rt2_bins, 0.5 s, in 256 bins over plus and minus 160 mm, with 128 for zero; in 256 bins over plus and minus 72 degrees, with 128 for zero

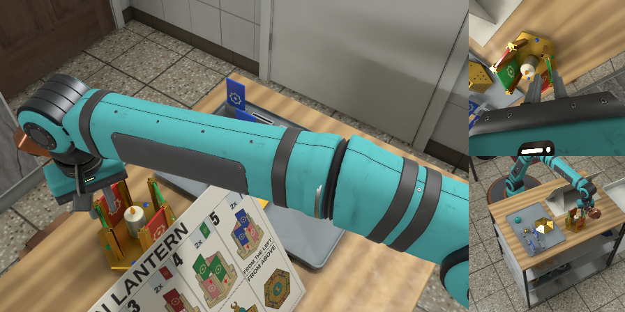R 750 446 936, 0 0 -100, 10 99 0, 22. Base. Camera 259 492 1581, 54 -35 -77, -56 -83 -2

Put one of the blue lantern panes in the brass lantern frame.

0 162 47 136 128 128 139 186 128 128 128
